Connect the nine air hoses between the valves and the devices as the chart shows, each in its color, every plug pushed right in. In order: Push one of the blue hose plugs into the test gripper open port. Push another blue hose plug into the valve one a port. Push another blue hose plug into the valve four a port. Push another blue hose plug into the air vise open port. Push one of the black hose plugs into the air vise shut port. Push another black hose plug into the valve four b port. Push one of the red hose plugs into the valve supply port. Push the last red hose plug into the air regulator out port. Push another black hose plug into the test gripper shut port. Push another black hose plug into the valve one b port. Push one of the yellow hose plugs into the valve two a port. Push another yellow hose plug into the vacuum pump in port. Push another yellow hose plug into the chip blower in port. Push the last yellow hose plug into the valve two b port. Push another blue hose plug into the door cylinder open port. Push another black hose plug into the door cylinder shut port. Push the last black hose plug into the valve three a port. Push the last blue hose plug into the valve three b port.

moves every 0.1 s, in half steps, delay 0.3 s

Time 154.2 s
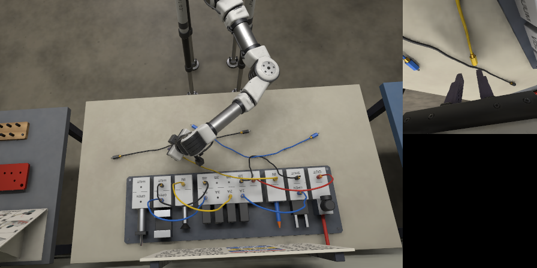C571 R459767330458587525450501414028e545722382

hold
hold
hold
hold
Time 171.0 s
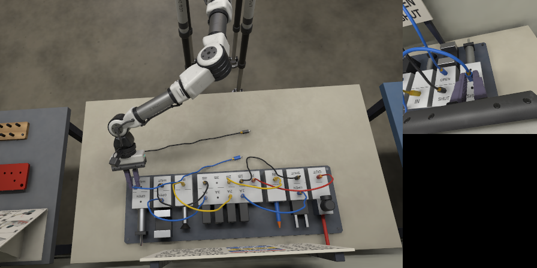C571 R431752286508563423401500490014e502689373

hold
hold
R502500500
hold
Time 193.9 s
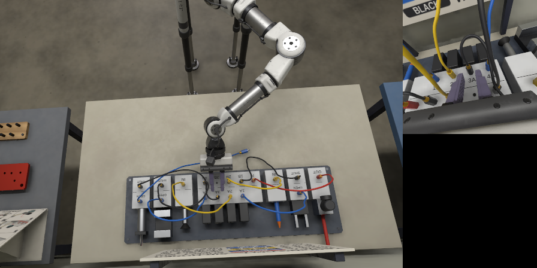C571 R503757287503557418400500496024e566703393

R525482593542534496500e533408564
R529492592546540492500e523418559
R530496584549542491500e514438547
R530500576549542487500e507466526
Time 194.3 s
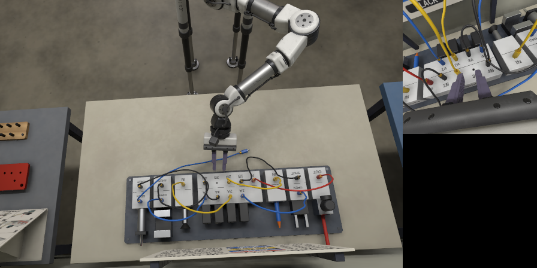C571 R506750306494570429400501509024e575691404

R531504568549542483504e502488508
R529508558547542480500
R530514546545544476500
R532520534543544472500
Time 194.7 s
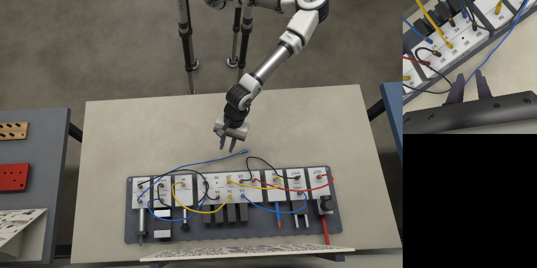C571 R512749323485590460408501539024e579677414

R533524522540542468500
R532528506536542464500
R532534496534542462500
R531538486532542460500
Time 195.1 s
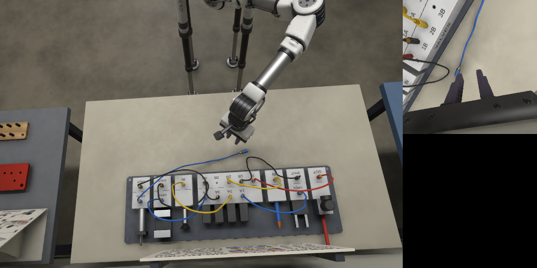C571 R519753332495600494425500566028e575677409

R531540480528542457500
R529538477522540457500
R527536479516536459500
R521528485512528469500
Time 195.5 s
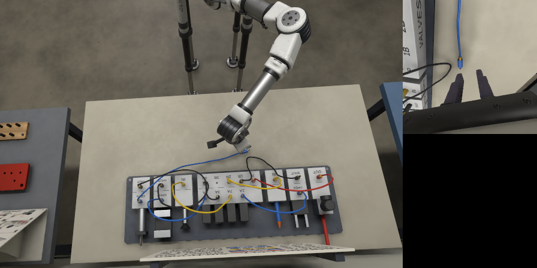C571 R526760331525596515449500586028e563679395

R513518489507520478500
R506508494503510488500
hold
hold
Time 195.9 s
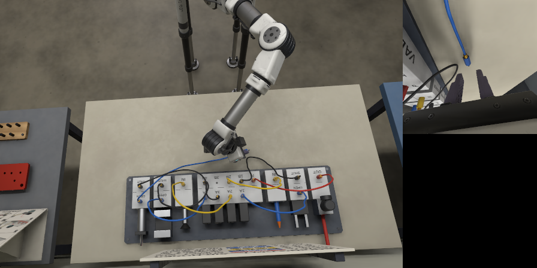C571 R531767327552584516471499596028e550683386

R500516500
R498530502500498500500
R498536502
R498534502500498500500
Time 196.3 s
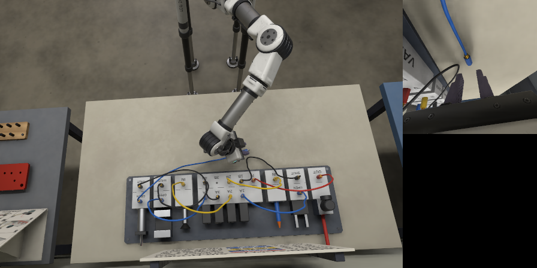C571 R532768326555582515473500596028e548683384

R498530502
R498526500
R500516500
hold
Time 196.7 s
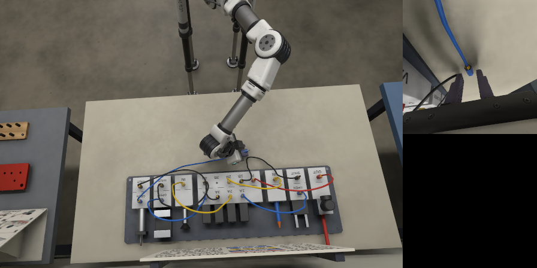C571 R531775327555582516472500596028e547687383

hold
R502504500500500500473
hold
hold
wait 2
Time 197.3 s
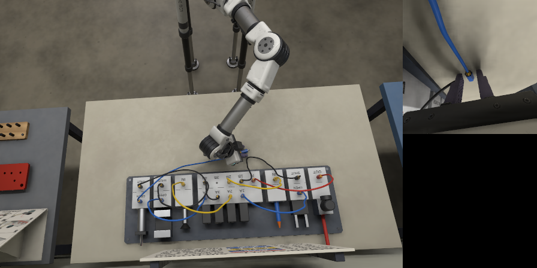C571 R531777327555582516472500596028e547689382

R502504498
hold
hold
R502488498498498504500
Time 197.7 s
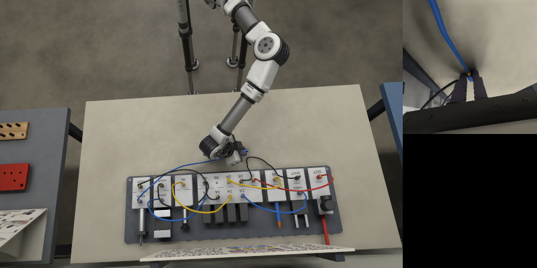C571 R531777327555582516472500596014e547689382

R502468498498494508500
R500436496495488512500
R494414496493482520500
R484414491486472531500
R471426484480462541500
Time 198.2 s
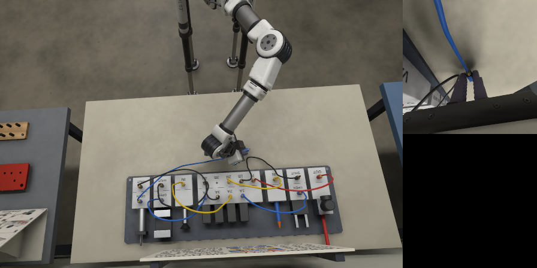C571 R531773327552584517469500595014e549687384

R463446480474456545500
R459462480470456544500
R457472482466456542500
R455476482464456540500
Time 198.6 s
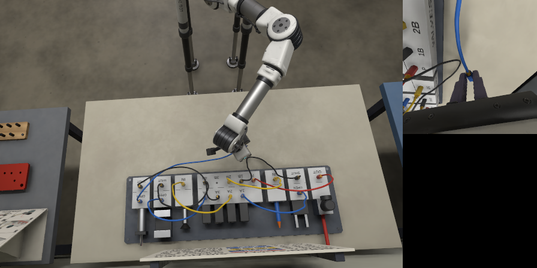C571 R527755324526596515448501585014e556679390

R455478484460456536500
R457478486456456532500
R457480488453456528500
R457482486451456523500e536506542
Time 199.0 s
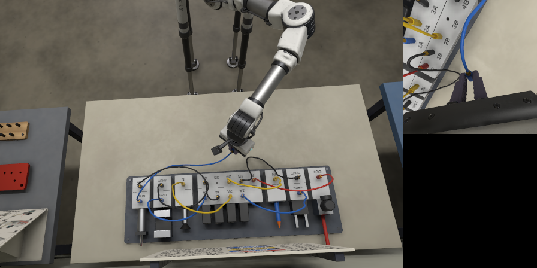C571 R517749320494600492423500563014e567678399

R457490480451456519500e521512521
R462500470451458515500e506514500
R468514454453462512500e491526476
R479528441458466508500
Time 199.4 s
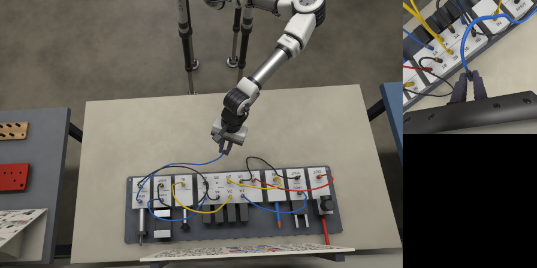C571 R508745317485588455406501534014e575677410

R492540431464470504500
R500544430472476503500e473566451
R503538444480484501500e474542463
R504526462488490497500e481532475
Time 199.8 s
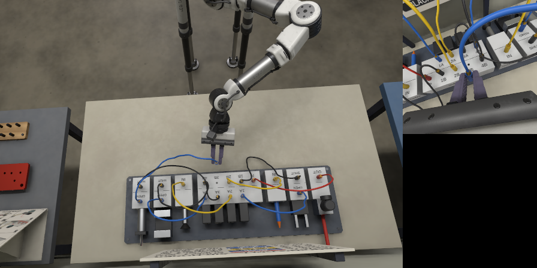C571 R502749306495568427400500507014e574684405

R505514480494494498500e491520487
hold
hold
hold
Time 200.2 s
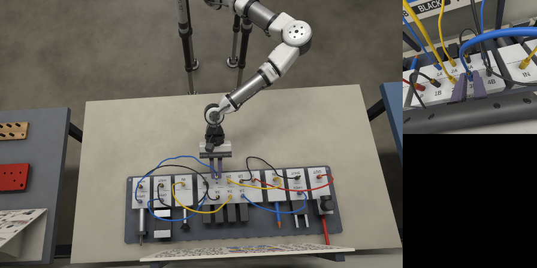C571 R502756296503558418400500497014e569695397

R500506494
R501512488
R501516488
R500516492
R500516498
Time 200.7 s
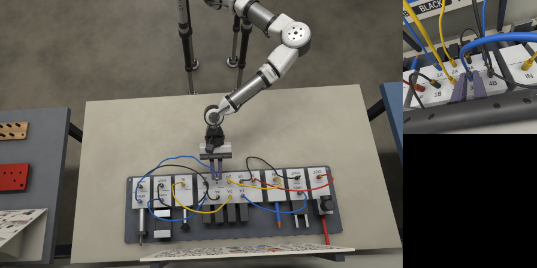C571 R503756295503557418400500496014e569696397

R500516500
R500518500
R500522500
R500528500
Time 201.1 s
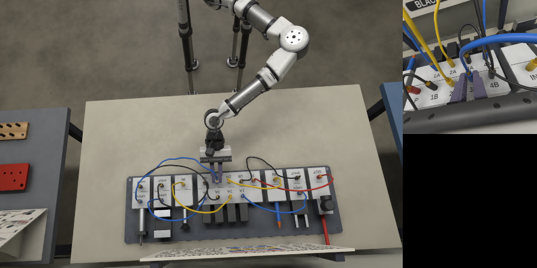C571 R503760293503557418400500496014e568698395

R500530500
R500526500
hold
hold
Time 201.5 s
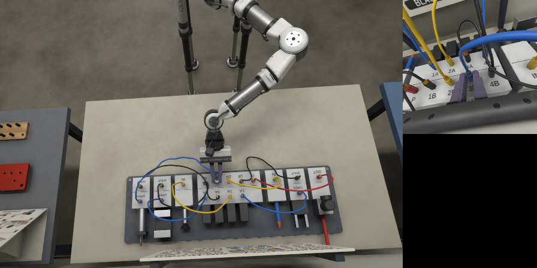C571 R503762293504556417400500496014e568701395

R500512500506500500515
R500504500506500500510e494486496
R500500500
hold
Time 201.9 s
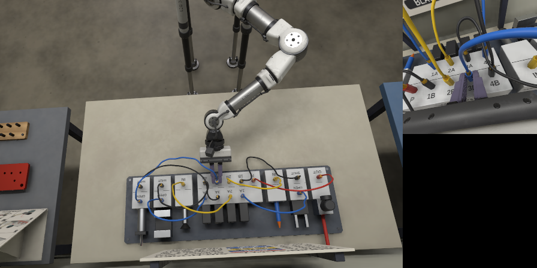C571 R503762293504555417400500496014e568702395

hold
hold
hold
hold
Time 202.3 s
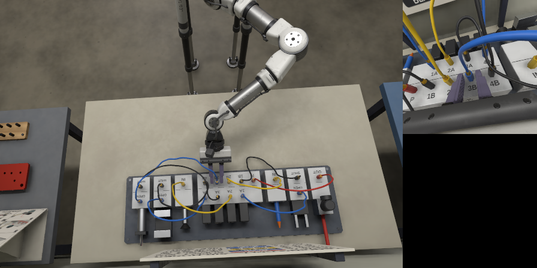C571 R503762293504557418400500496024e568700395

R499492512
R499482526
R500468544
R499460562e525466529
R500460576e528464536
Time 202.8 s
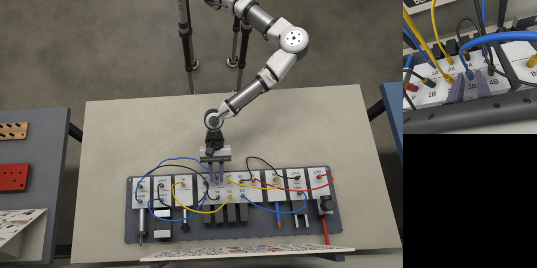C571 R503761295504557418400500496024e568699396

R504470584e532468542
R511490593504500500500e534482546
R519508599e541492554
R525522601504498500500e541500556
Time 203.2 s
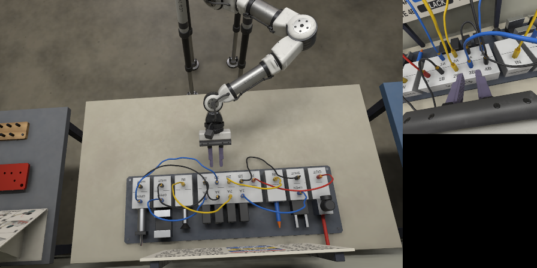C571 R503753309503557418400500496024e573693402

R527532602504498500500e537506556
R525534595506500500500e535510556
R522528583e533508554
R517520563504500500500e520504539
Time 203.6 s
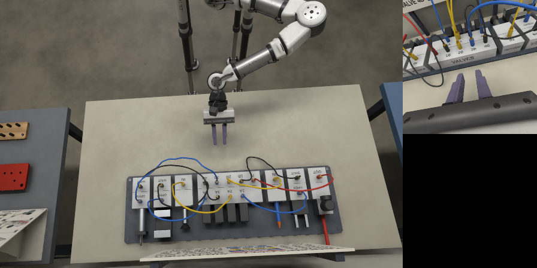C571 R507755330504559419400500495024e582691413

R510514541
R505508518
hold
hold
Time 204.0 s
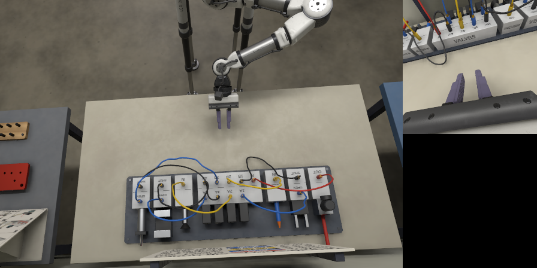C571 R511760346503561421400500496024e588693424

hold
hold
hold
hold
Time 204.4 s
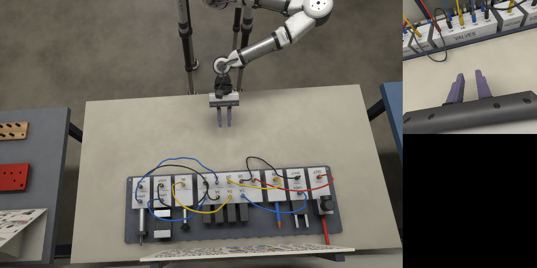C571 R512761348503561421400500496024e589693425

hold
hold
hold
hold
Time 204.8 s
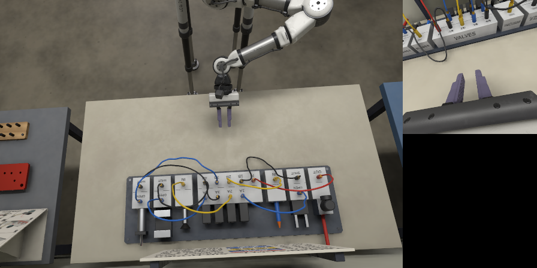C571 R512761348503562421400500496024e589693425

done
